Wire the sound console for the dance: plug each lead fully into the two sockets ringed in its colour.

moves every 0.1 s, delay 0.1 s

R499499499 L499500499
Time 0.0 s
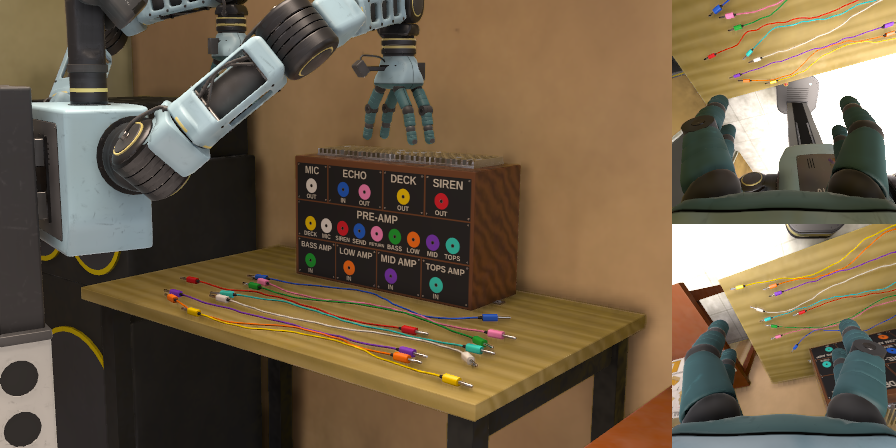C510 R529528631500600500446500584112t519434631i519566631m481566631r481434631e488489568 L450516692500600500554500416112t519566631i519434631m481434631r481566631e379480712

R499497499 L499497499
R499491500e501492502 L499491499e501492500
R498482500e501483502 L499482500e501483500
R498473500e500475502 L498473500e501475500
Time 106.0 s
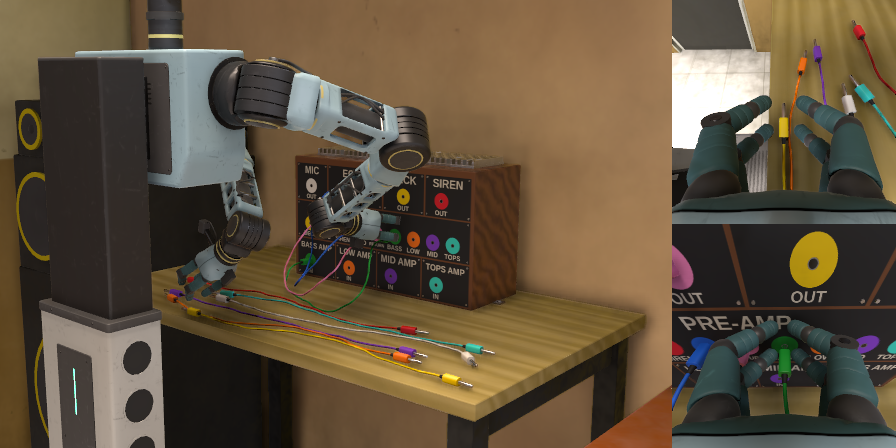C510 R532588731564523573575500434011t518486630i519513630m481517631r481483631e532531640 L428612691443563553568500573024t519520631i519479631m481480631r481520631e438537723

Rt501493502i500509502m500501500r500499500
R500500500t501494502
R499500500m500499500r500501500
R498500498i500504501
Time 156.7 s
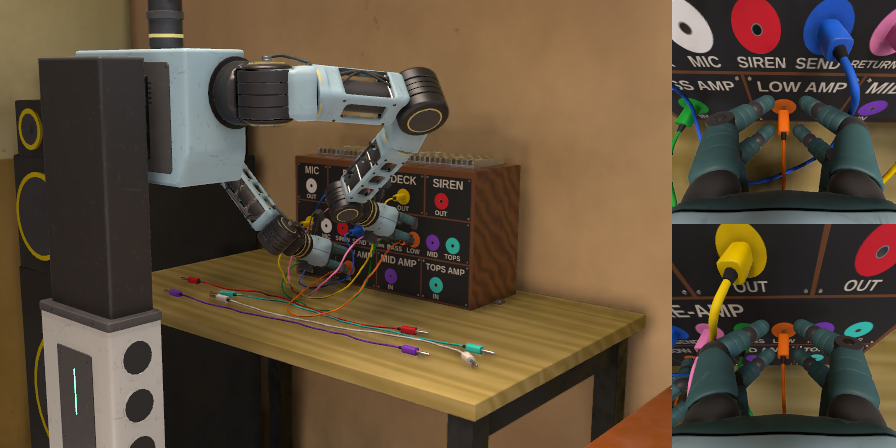C510 R539588719561540569575500434024t519477630i519518631m481518631r481482631e538515634 L504612750560540569575500434024t519523631i519483631m481482631r481518631e423535739

R493500493506500495500t500503501i500495500m500495500r500505500e500517494 L493501493506500495500t500497500i500505499m500504500r500496500
R494500494505500496500t500504500e500515494 L494500494504500496500t500496501i500505500
Rt500505500i500495500m500495500r500505500e500513494 L496500496i500505500m500504500r500496500
Rt500505500i500495500m500495500r500505500 Lt500496500i500504500m500504500r500496500
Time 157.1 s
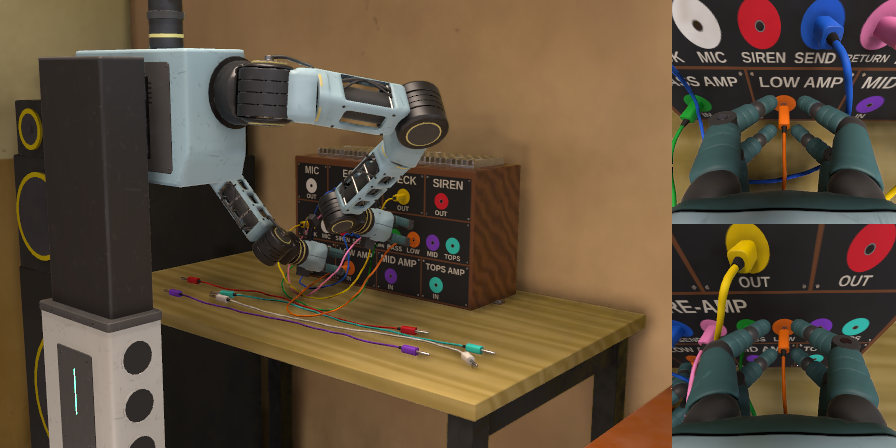C510 R538589717562533571575500434020t519478631i519515631m481515631r481484631e538520632 L502612748562533571575500434020t519521631i519485631m481484631r481516631e422540737

R499499500t500505500i500495500m500495500r500505500 Lt500494500i500505500m500504500r500496500
Rt500505500i500495500m500495500r500505500 Lt500494500i500505500m500504500r500496500
Rt500505500i500495500m500495500r500505500 Lt500495500i500505500m500504500r500496500
Rt500505500i500495500m500499500r500499500 Lt500495500i500505500m500504500r500496500
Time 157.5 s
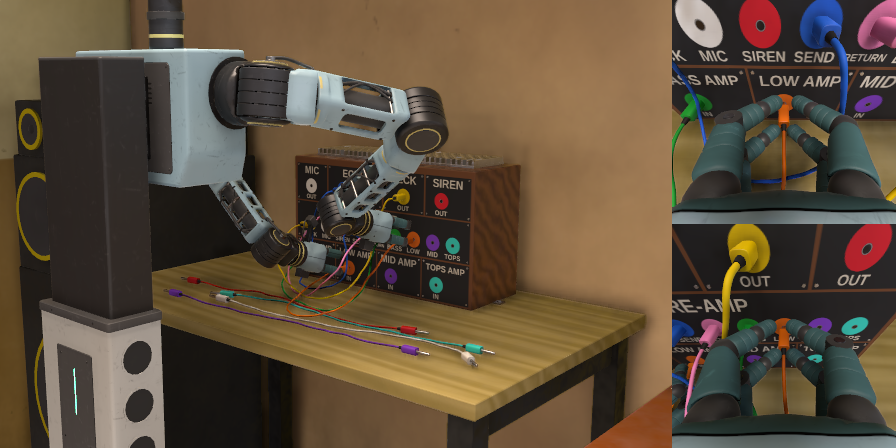C510 R537589717563531571575500434007t519486631i519509631m481510631r481490631e538522631 L502612748563531571575500434007t519514631i519491631m481489631r481511631e422540737

Rt500505500i500495500m500500499r500499500 Lt500495500i500505500m500504500r500501500
Rt500505500i500495500m500500499 Lt500495500i500505500m500499500r500501500
Rt500505500i500495500 Lt500494500i500505500m500499500
Rt500506500 Lt500494500
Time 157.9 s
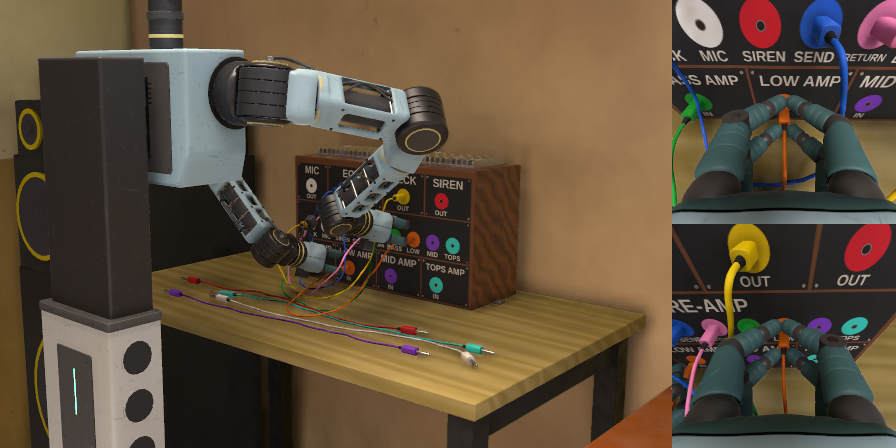C510 R537589716563531571575500434000t519491631i519504632m481510631r481489632e538522631 L502612748563531571575500434000t519509632i519496632m481491631r481511631e422540737

Rt500507499 Lt500493499
Rt500508499 Lt500495498i500506497m500503499r500497499
Rt500507496i500488494m500493497r500509496 Lt500487493i500520489m500517493r500483493
Rt500516491i500474484m500479489r500523488 Lt500477486i500534476m500531481r500469482
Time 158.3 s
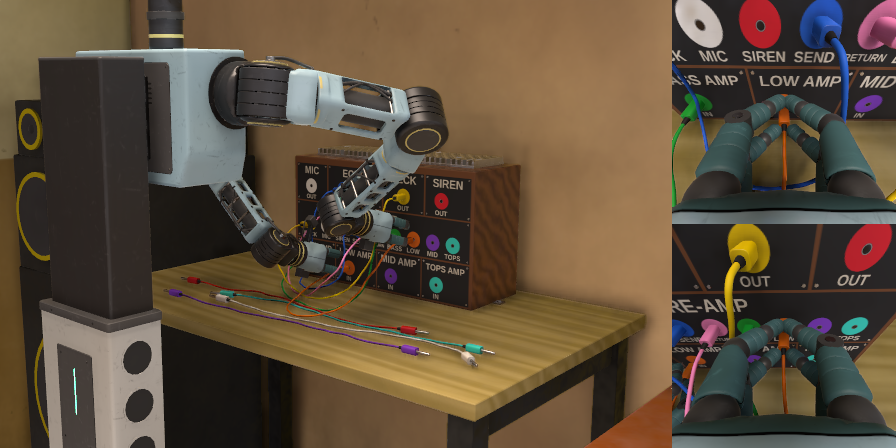C510 R537589716563531571575500434000t519494633i519506633m481510631r481489632e538522631 L502612748563531571575500434000t519507633i519495633m481490631r481511631e422540737

Rt500527482i500460469m500465476r500537475 Lt500469477i500544460m500540467r500459467
Rt500532477i500455458m500459466r500543465 Lt500469477i500545459m500541466r500459466
Rr500542465 L499499500
R499499500 L500499500i500545458
R500499500 L500499501
R500499501 L501499501
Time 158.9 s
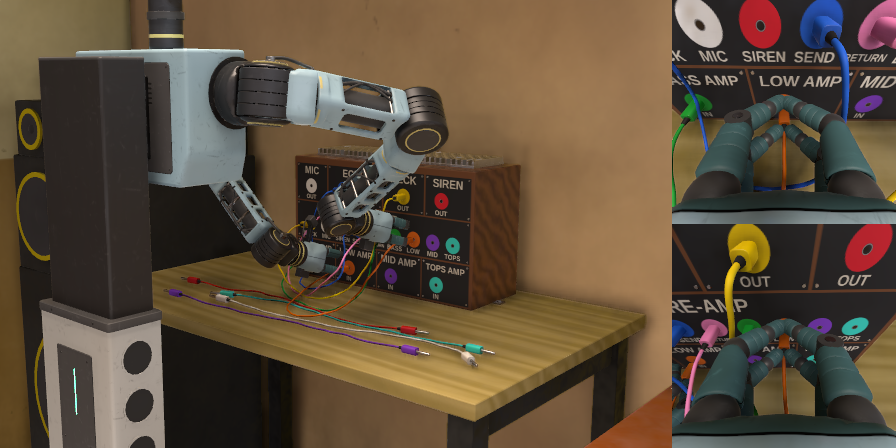C510 R537589717563531571575500434000t519496631i519504633m481508630r481492631e538522631 L502612748563531571575500434000t519504631i519496633m481492631r481508631e422540737

R501499501 L501499502
hold
hold
R502500502 L502499503
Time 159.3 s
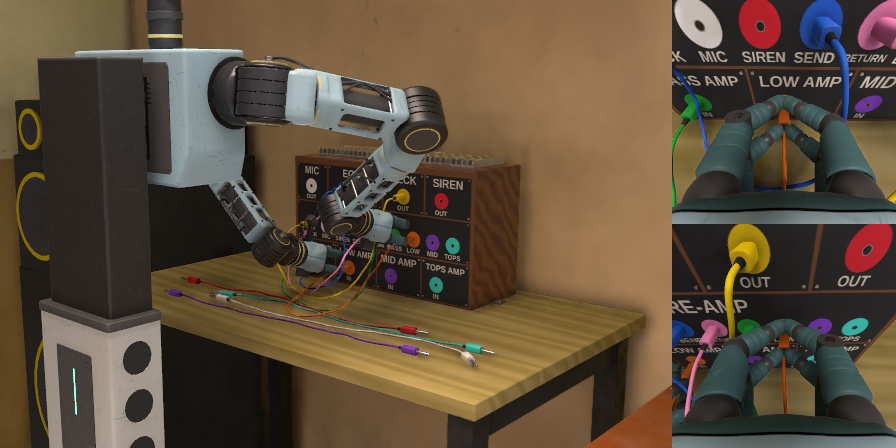C510 R537589717563531571575500434000t519496631i519504633m481508630r481492631e538522631 L502612748563532571575500434000t519504631i519496633m481492631r481508631e422540737

R503500504 L503499504
R505500506 L505499507
R508500508 L507500510
R511500510 L509500512501500499500
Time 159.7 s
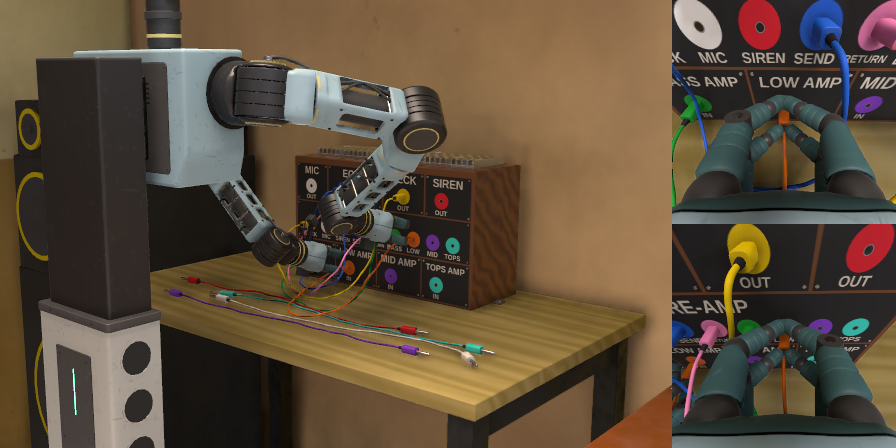C510 R538589717563531571575500434000t519496631i519504633m481508630r481492631e538522631 L502612748563532571575500434000t519504631i519496633m481492631r481508631e422540737

R512500512 L511500514
R512500512 L512500514
R511500512 L511500514
R512500512 L511500514
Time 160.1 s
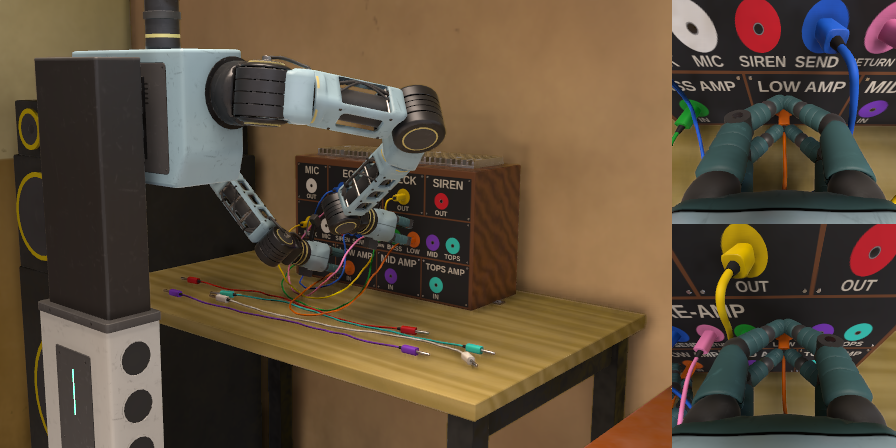C510 R539589719563532571575500434000t519496631i519504633m481508630r481492631e537522632 L504612750563532571575500434000t519504631i519496633m481492630r481508630e422541736

R513500513 L512500515
hold
hold
hold
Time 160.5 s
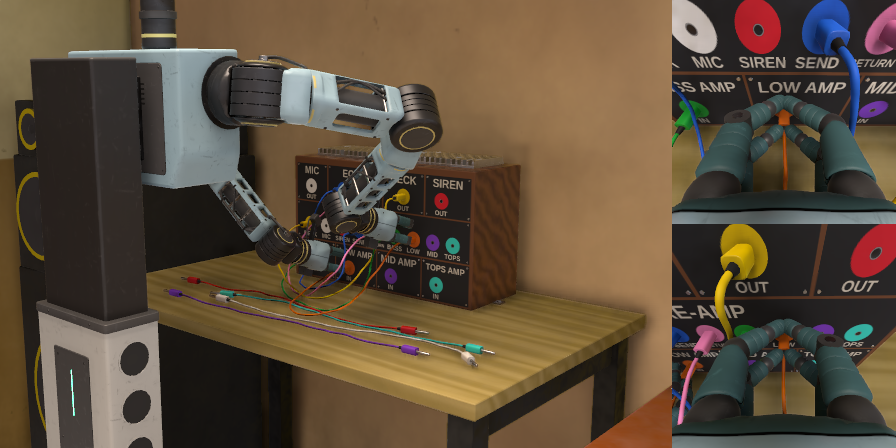C510 R539589719562532571575500434000t519496631i519504633m481507630r481492630e537522632 L504612750563532571575500434000t519504631i519496633m481492630r481508630e422541736

R510501509t500527481i500459464m500463471r500538470 L509500511t500474482i500541464m500537471r500463471
R507500506t500511492i500478484m500480488r500521487 L506500508t500489492i500522483m500521487r500479487
R504500503t500492499i500505496m500503499r500497498 L502500504t500508499i500495496m500497498r500503498
R501500499t500485501i500516499m500512502r500488501 L499500501t500515500i500484499m500488501r500512501e495504501
R499500498t500487501m500514502r500487501 L498500499t500513501m500486502r500513502e493506501
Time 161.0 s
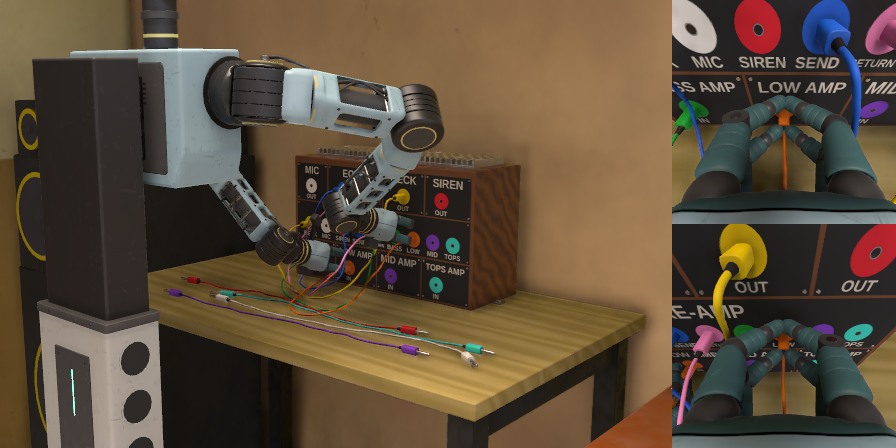C510 R540589719562532571575500434000t519494630i519504632m481508630r481491630e538522632 L504612750563532571575500434000t519506630i519496631m481492630r481509630e422540737

R497500496m500515502r500487502 L496500497m500486503r500513503e492507501
R494497494499500500500m500506500 L493497494499500501500t500504500m500494501r500507501e494504503
R491493491497500502500i500502500m500501500r500499501 L491493491497500502500t500501500m500499500r500501500
R489490489493502506500m500498500r500502500 L488488487493499506500m500502500r500498500
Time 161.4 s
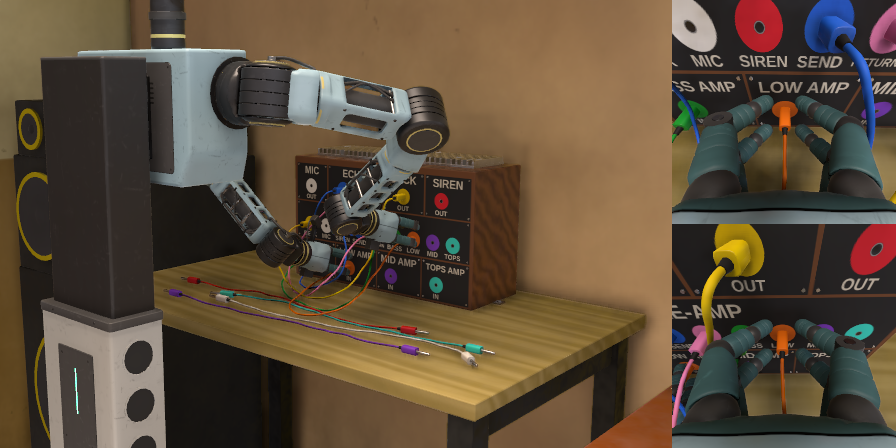C510 R540589719563532571575500434022t519481631i519519631m481521631r481479631e538522631 L504613751563531571575500434022t519519631i519481631m481479631r481521631e420542737

R488487486490504510500 L484483482491498508500t500500501
R485486483489509511500 L476475473492497509500
R484486480490514511500 L469470465495495508500e497481511
R482488478491518510500 L463466459498493506500e501485506
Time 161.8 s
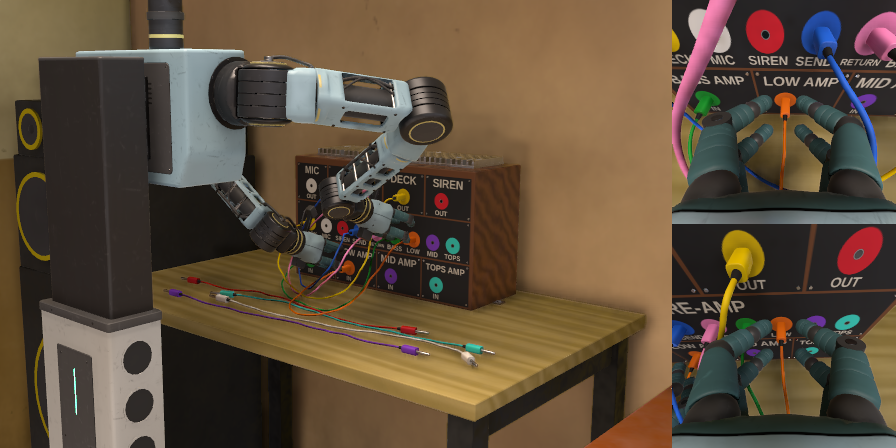C510 R536586714562544565572500431024t519480631i519520631m481520631r481479631e539517628 L499608745558543569576500435024t519520631i519480631m481480631r481520631e417537742

R482489477492521509500 L460464457500491505500e505490502
R483490477493522509500 L459464456500490504500
R483491477494523509500 L459465458500490504500
R486494474495523508500 L460471468500488503500
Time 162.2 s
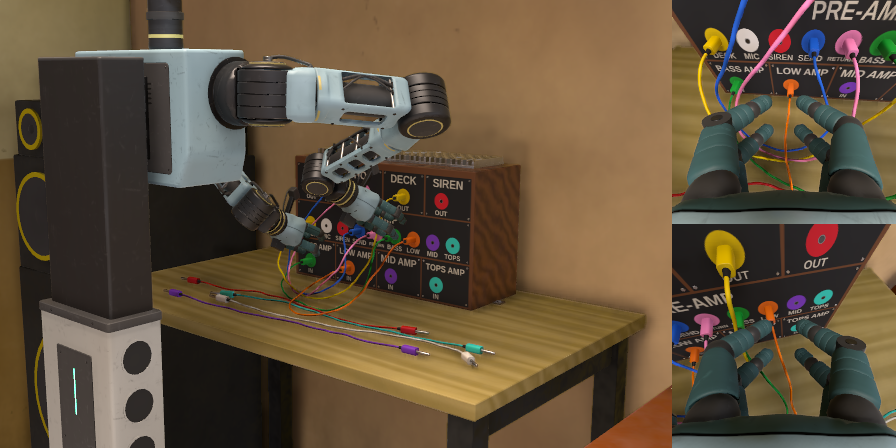C510 R531582706569557545555500417024t519480631i519520631m481520631r481479631e539516631 L486596730550548573581504442024t519520632i519480631m481480631r481520631e417533743

R488500471498523506500 L461480480500485502500e511498494
R493512464501522503500 L462491497499481500500e521478494
R498524458505522499500 L464499511499477499500e524466496
R502533453506522495500 L465504520499475498500e519468497
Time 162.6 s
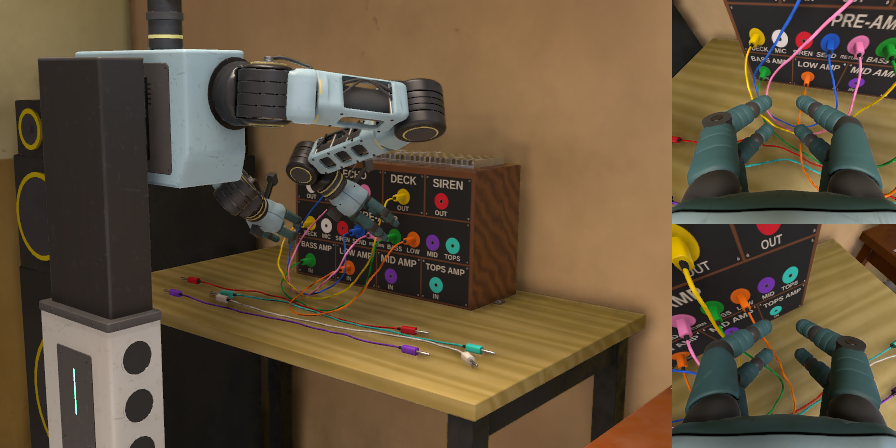C510 R527582696573564525532501405024t519480631i519520631m481520631r481479631e538519633 L472588722537550578589505455024t519520632i519480631m481480631r481520631e420532742

R504537451507523493500 L465506524500474497500e510478499
R505536453506523493500 L464507524500474497500e502485503
R505534457504523494500 L464507524499474497500e496490505
R507530464500523496500 L464508524499474497500e491496507
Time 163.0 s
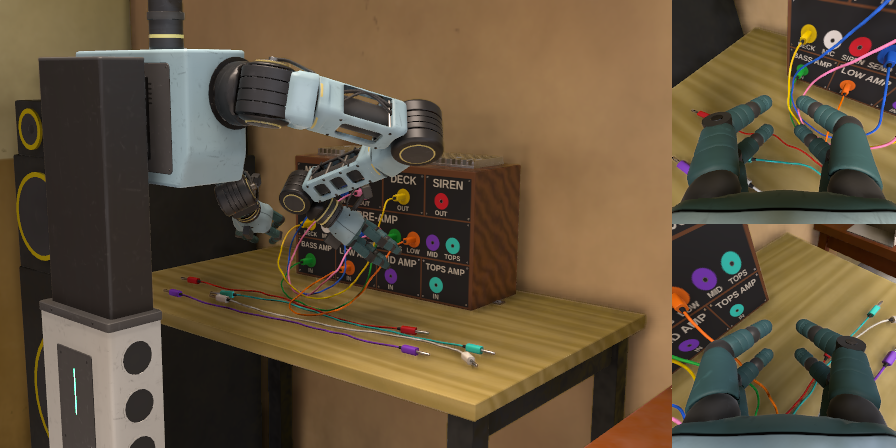C510 R529594680581558510506508400024t519480631i519520631m481520631r481479631e536529631 L460590730515550585598501481024t519520632i519480631m481480631r481520631e425523742

R510526471497523499500 L464508525499474496500e486499509
R512522476495524501500 L465508525500474496500e483502510
R512520479495524503500 L465508524500475496500e479502512
R512519480495522503500 L465508523501475497500e478505511
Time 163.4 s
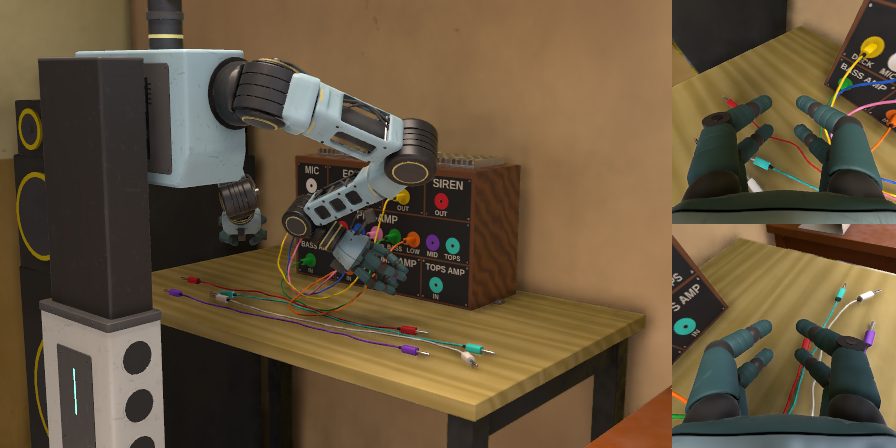C510 R532603668582555486479507402024t519480631i519520631m481520631r481479631e534536629 L448593738492551586599497511024t519520632i519480631m481480631r481520631e421522745

R510518481496519503500 L464508523501475497500e474506512
R508515485497513503500 L465507523501475496500e474505511
R505511490499508502500 L465508523501475496500
R502507494 L467510523500476497500
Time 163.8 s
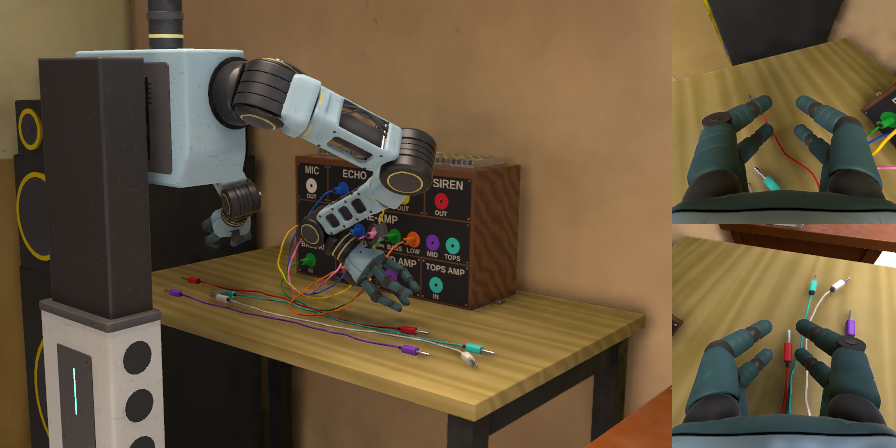C510 R536610662575557465457500410024t519480631i519520631m481520631r481479631e533540627 L436596746469551581592493539024t519520632i519480631m481480631r481520631e412524749

L469514522499476499500
L473519522496477500500
L476525521494477501500
L480527520492479501500
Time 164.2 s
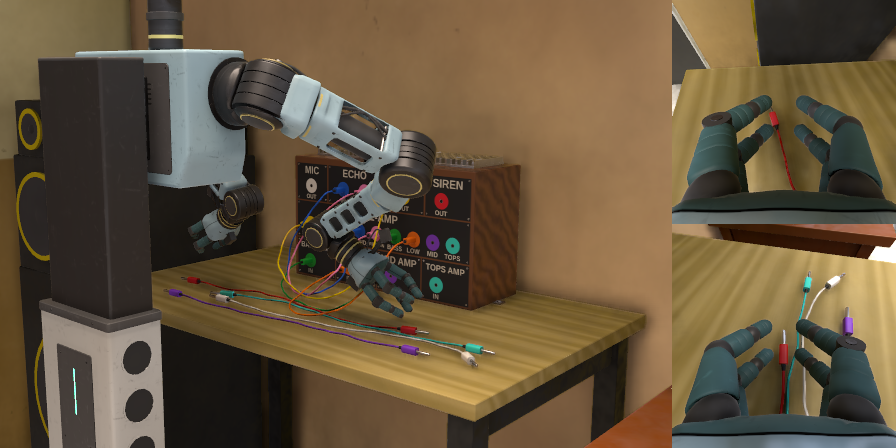C510 R537612660573557462454500411024t519480631i519520631m481520631r481479631e533541627 L426600753452552570579491561024t519520632i519480631m481480631r481520631e403525752

L482527517492482501500
L485521513494487501500
L488515508
L493508504499497500500
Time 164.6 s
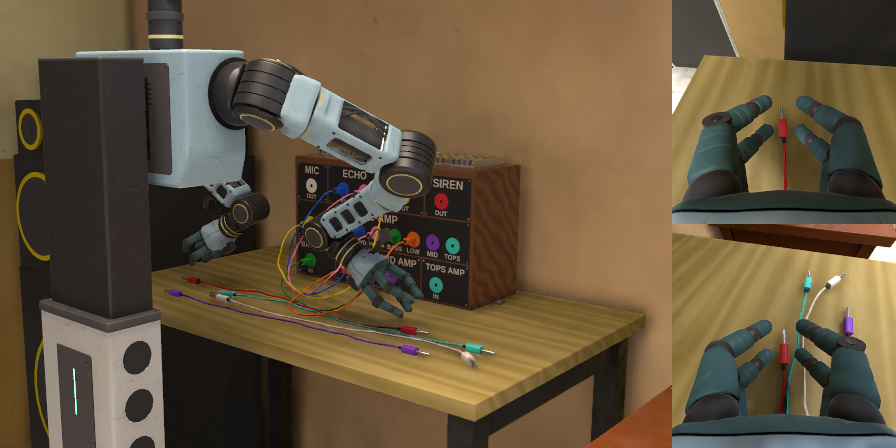C510 R537612660573557463454500411024t519480631i519520631m481520631r481479631e533541627 L418610760435557550561499580024t519520632i519480631m481480631r481520631e399529752

hold
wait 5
L500499499
hold
hold
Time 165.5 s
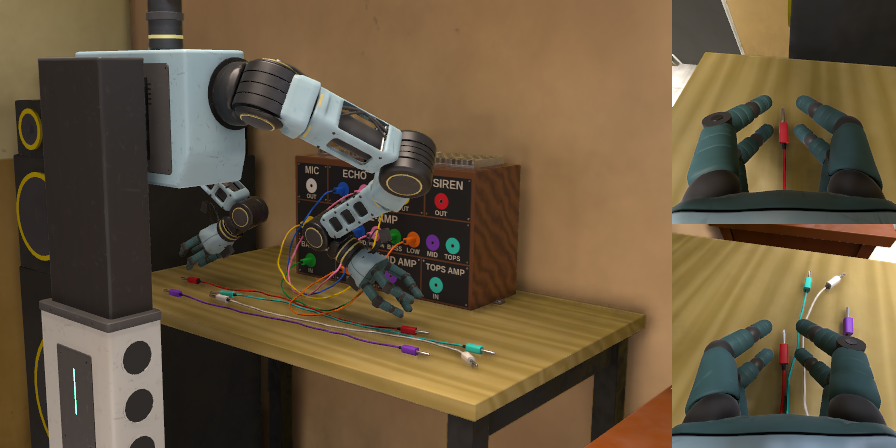C510 R537612660573557463454500411024t519480631i519520631m481520631r481479631e533541627 L416612761433557548559500581024t519520632i519480631m481480631r481520631e398530752

R495503501 L500505499500499500500
R491507502500501500500 L501510498500498499500
R489514503 L502517498500497499500
R489519503 L502521498
R494520502 L501519498500498500500
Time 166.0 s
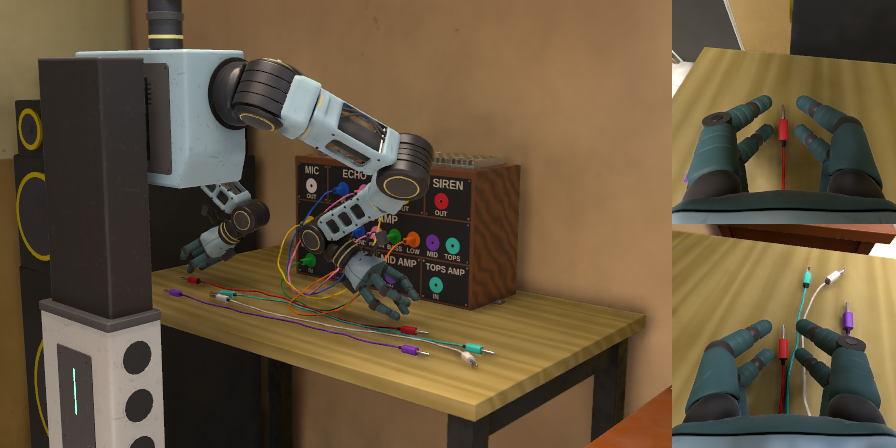C510 R535614661573557462454500411024t519480631i519520631m481520631r481479631e531543628 L417615760433557547557500582024t519520632i519480631m481480631r481520631e400532751

R500517500 L500514499
R507511497 L500507499
R510505496t500505500i500495500m500495500r500505500 Lt500494500i500505500m500505500r500495500
R509501496
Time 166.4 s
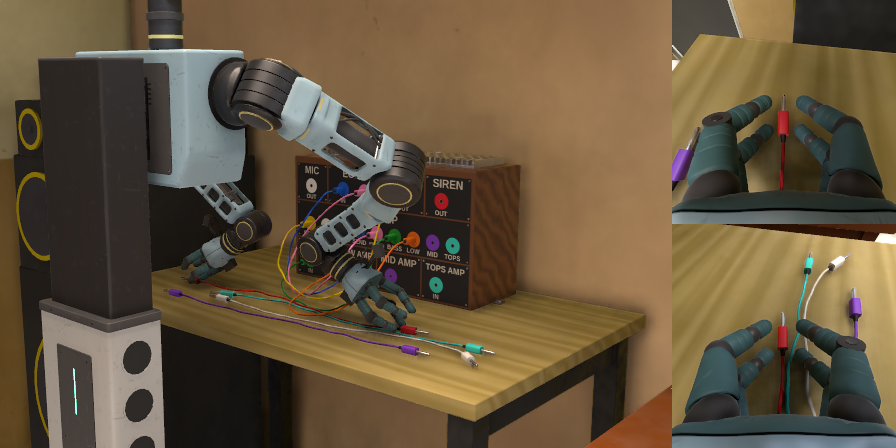C510 R534620662573557462454500411024t519480631i519520631m481520631r481479631e529546630 L417620760432557545555500583024t519520632i519480631m481480631r481520631e402535749

R506500497t500505500i500495500m500495500 L499500499t500494500i500505500m500505500r500495500
Rt500505500i500494500m500495500r500505500 Lt500494500i500505500m500505500r500494500
Rt500505500i500495500m500495500r500505500 Lt500494500i500505500m500505500r500495500
R500500499t500505500i500495500m500495500 Lt500494500i500505500m500505500r500494500
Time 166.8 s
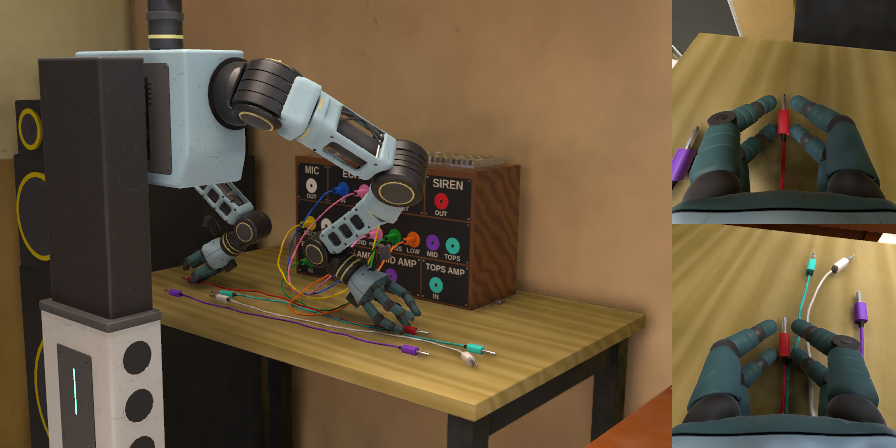C510 R537621661573557462454500411012t519486631i519515631m481515631r481485631e530545629 L417621760432557546555500583012t519513632i519485631m481485631r481514631e402535749

Rt500505500i500494500m500499500r500499500 Lt500494500i500505500m500500499r500500499
R499499499t500505500i500495500r500499500 L500498499t500495499i500505500m500500499r500500499
R498496500t500498500i500501499m500498499r500503499 L501496498t500504499i500499500m500503499r500498499
R495490502i500503500m500497499r500505499 L505489496500501500500r500497500
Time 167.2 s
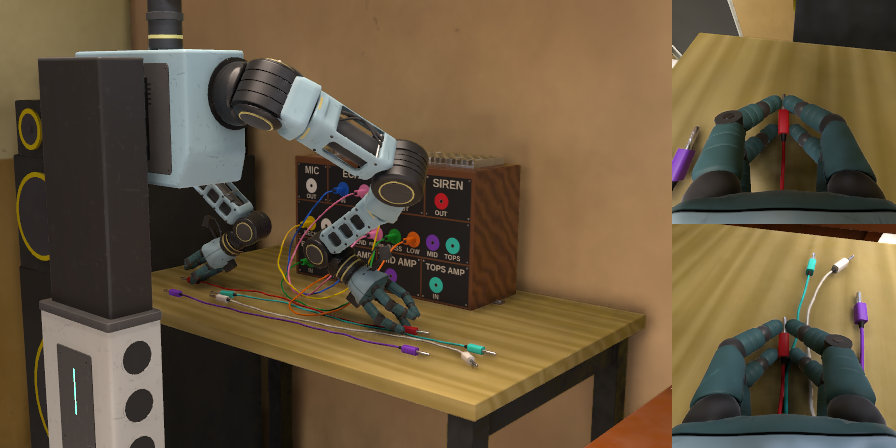C510 R537621661573557462454500411000t519492631i519508631m481513632r481485631e530545629 L417620760432557546556500583000t519506632i519491631m481486631r481514632e402535749

R493482504500498499500r500506499 L508482495500502500500t500505500m500504500r500496500
R493475507501493499500m500497499 L511473493500507500500m500504499r500496499
R495469510501488499500m500496499r500505499 L513465492500512500500m500505499r500495498
R498464513502483499500r500506499 L516458491500518500500e502474507
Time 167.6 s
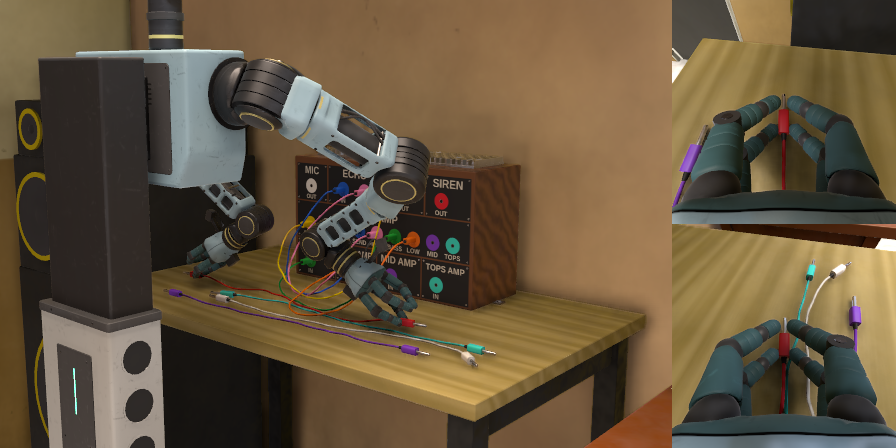C510 R535617662573557463455500411005t519489631i519511631m481513631r481486632e531543629 L419617759433558547557500582006t519511631i519489631m481486632r481514632e402533750

R500461514503479499500m500495499 L517454491500521500500m500506498r500495498e502470507
R502459518503477499500 L518452491500523500500
R503458520502476499500m500494498r500506498 L519453490500524501500m500506498r500494498
R504455524502475499500 L523456489501525501500
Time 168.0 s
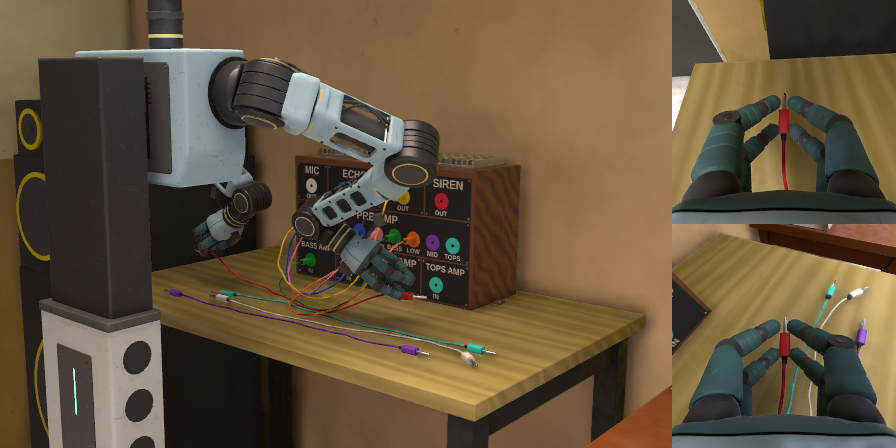C510 R535605667579558480474503403006t519489631i519511631m481514632r481487632e535535627 L425603757444558559573500569006t519511631i519489631m481487632r481513632e401523753

R504454526502475500500m500493498 L528461487501525501500m500507498
R504454527502475500500 L534466485501525500500m500507497r500493497
R504454527502476500500m500492497r500507497 L539470482500525500500
R504454527502476500500 L542473481500525500500m500508497
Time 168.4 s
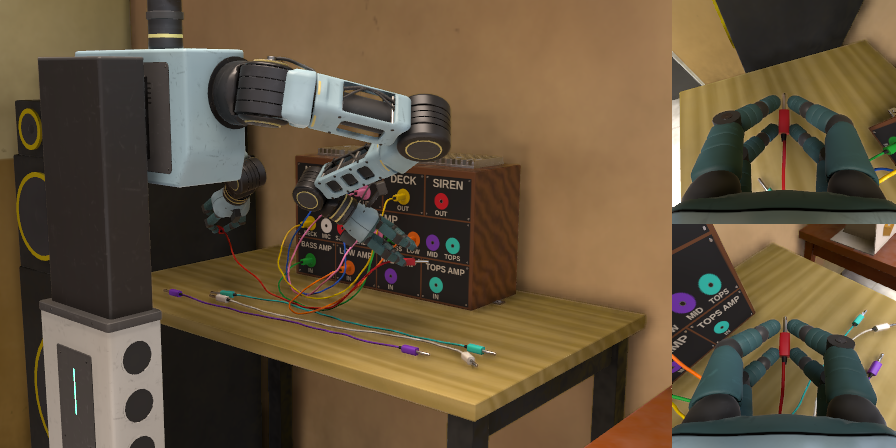C510 R536588677581558509507506400006t519489631i519511631m481513632r481487632e540524623 L435587753466558574591500542006t519511631i519489631m481487632r481513632e404515753

R505454527502475500500m500492497 L543474481500524500500r500492497
R506457526502475500500m500492497r500507497 L543474481500524500500m500508497
R507462525503475501500m500491496r500508496 L543474481500525500500
R511472522503476501500 L542475481500525500500m500509497
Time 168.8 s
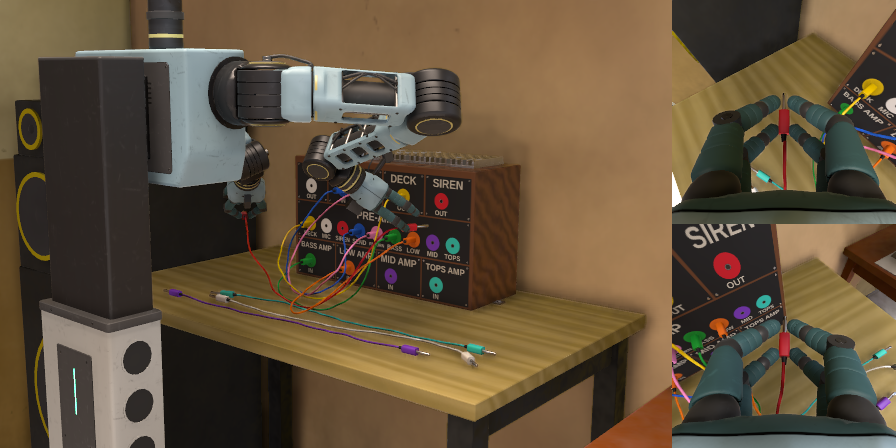C510 R538573687575558533535508407006t519489631i519511631m481513632r481487632e542513615 L451578747489558581599500514006t519511631i519489631m481487632r481513631e411509751

R516483520504476502500 L541476484500525500500r500491497
R520491517505476502500r500509496 L540482493500525500500m500509496
R521496516505476503500m500491496 L538488504500525499500
R519498514504480503500 L534497518500525499500m500509496r500490496
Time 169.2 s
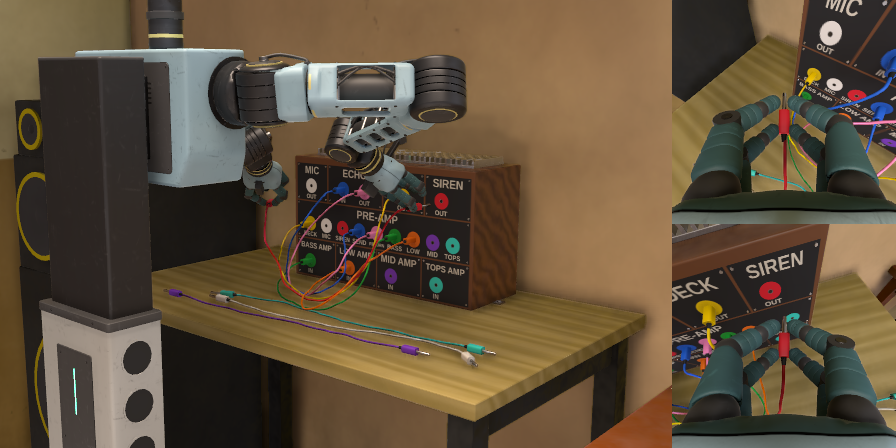C510 R542566694563558552556511418006t519489631i519511631m481513631r481487631e542508602 L464571742509558581599500488006t519511631i519489631m481487632r481513632e415502748

R516499513503485502500m500490497r500510497 L531505528500525499500m500509496
R510500510 L526514531500525500500m500510496
R506500506501496501500m500490496 L522522529500525500500r500489496
Rr500511496 L519529521500523500500
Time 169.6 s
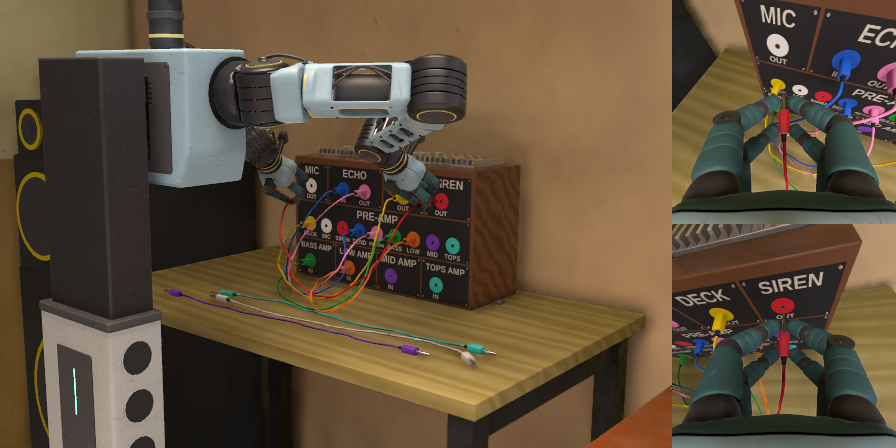C510 R548565700548557567573517434006t519489631i519511631m481513632r481487631e541508594 L478571749535558574590500457007t519511631i519489631m481488631r481513631e410498750

Rm500489496 L518532512500521499500
L520530499500515499500m500511496
Rm500489496 L523526488499509499500r500488496
Rr500512495 L527522480499504500500r500488495
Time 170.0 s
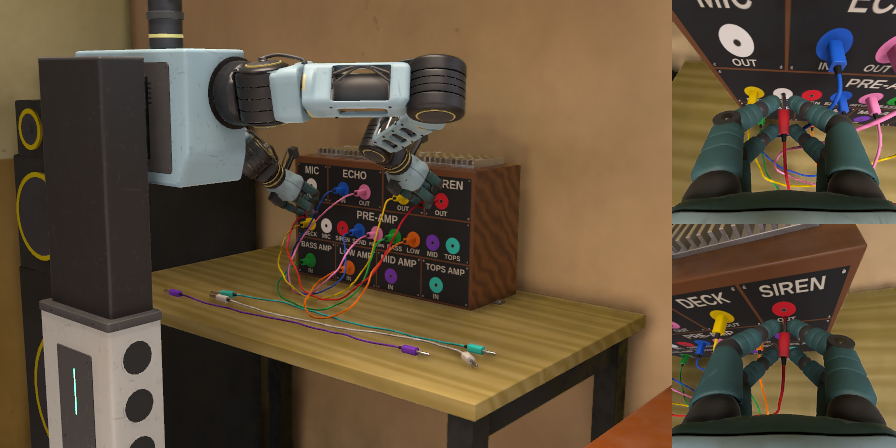C510 R549565701547557568574517435006t519489631i519511631m481512632r481487632e541508593 L486580754552557564577500437007t519511631i519489631m481488631r481513631e407501751

L528519477
Rm500488495 L526516479m500512496r500488495
R499499500r500513495 L519512484
L507506495r500488495
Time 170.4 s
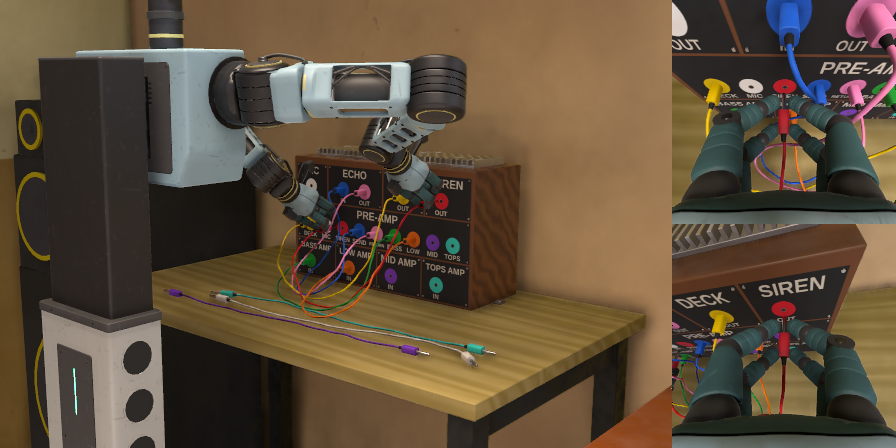C510 R549565701547557568574517435006t519489631i519511631m481512632r481487631e541508594 L495587748554558561575500434006t519511631i519489631m481487631r481512631e418507748

L496500505m500513495r500487495
L490497509
Rm500487495 L490496508
Rr500514495
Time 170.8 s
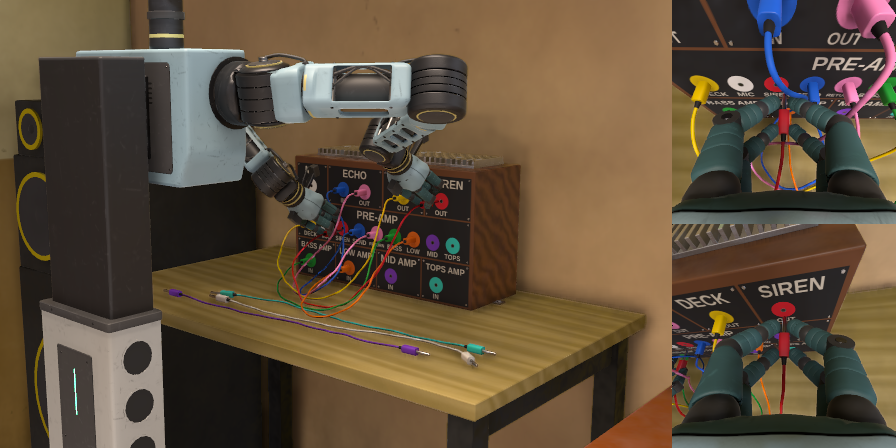C510 R549565701547557568574517435006t519489631i519511631m481512632r481487631e541508594 L497589747554558561575500434007t519511631i519489631m481487632r481512631e419508747

Rm500487494r500514494 Lm500514494
hold
Lr500486494
Rm500486494r500514494 Lm500514494
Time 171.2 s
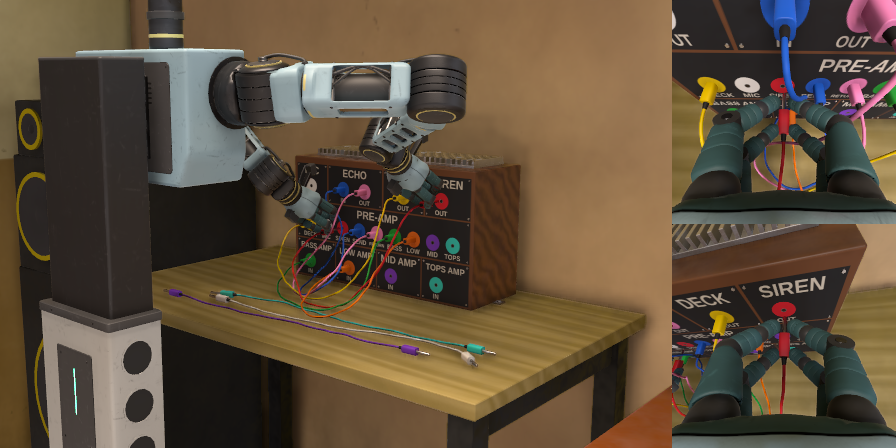C510 R549565701547557568574517435006t519489631i519511631m481512632r481488632e541508594 L496588748554558561575500434007t519511631i519489631m481487632r481512631e417508748

hold
Lm500515494
Rr500515494
Rm500485494 L498499501r500485494
Lm500515493
Rr500515493 Lr500485493
Rm500485493
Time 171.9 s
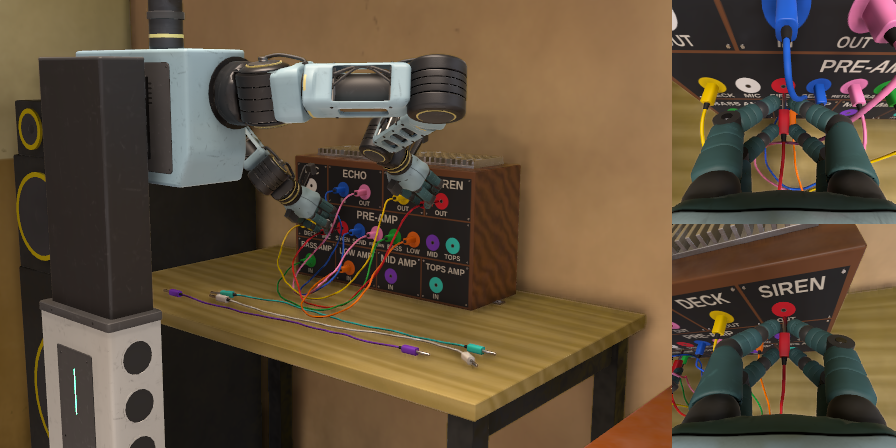C510 R549565701547557568574517435006t519489631i519511631m481513631r481488631e541508594 L495588748554558561575500434007t519511631i519489631m481488632r481512632e417508748

Rm500484493
Rr500515493 Lm500516493r500484493
hold
R499500500r500516493 L499500501
R501500502500499500500m500483493 L500501502
R503501505500498500500 L502501505
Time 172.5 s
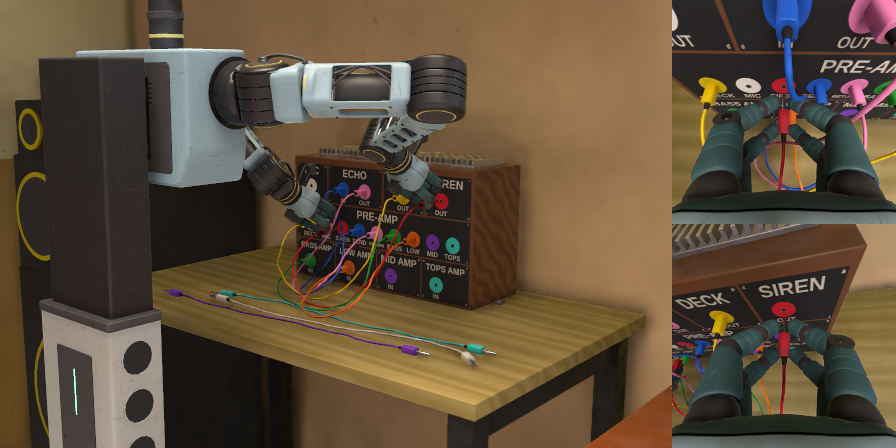C510 R549565701547557568574517435006t519489631i519511631m481513631r481488631e541508594 L495588748554558561575500434007t519511631i519489631m481488631r481512631e417508748

R505501507500497500500 L504501507m500517492
R506501509501498499500m500483492 L506501509
R507499509 L507500510501500499500r500483492
R507498510504500497500m500482492 L508498509503500497500
